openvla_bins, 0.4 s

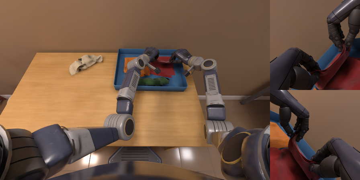R 236 -190 766, -28 5 96, -47 -88 -10, 0, tips 15 40 126, 22 51 126, 5 49 127, -12 47 122, -28 49 109. L 129 -203 775, 28 5 96, -47 88 9, 0, tips 16 -45 121, 23 -56 125, 4 -57 125, -13 -52 122, -28 -54 109. Base. Head 0 60. Camera 1521, 0 -50 -87

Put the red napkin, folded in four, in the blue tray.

126 157 141 134 124 129 0 128 128 128 128 128 128 128 128 128 128 128 128 128 128 128 126 155 142 134 132 126 0 128 128 128 128 128 128 128 128 128 128 128 128 128 128 128 128 128 128 128 128
